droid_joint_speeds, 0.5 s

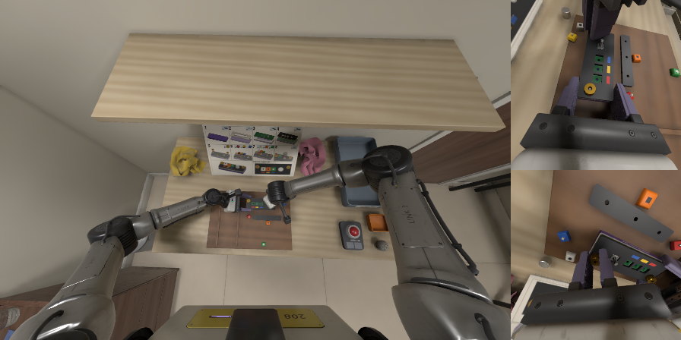R joints 70 20 -127 100 -123 54 -117, 366 -84 49, 1 0 -100, -57 82 0, 14. L joints 30 34 -81 86 -64 28 -92, 360 37 31, -3 -87 -50, -100 4 0, 52. Torso joints 489. Base. Head 0 69. Camera 216 0 832, 36 0 -93, 0 -100 0

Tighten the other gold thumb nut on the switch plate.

[-0.26, 0.14, 0.38, -0.01, -0.11, 0.28, 1.38, 1.00, 0.00, 0.00, 0.00, 0.00, 0.00, 0.00, 0.00, 0.53, 0.000, 0.000, 0.000, 0.000, 0.00, 0.00]
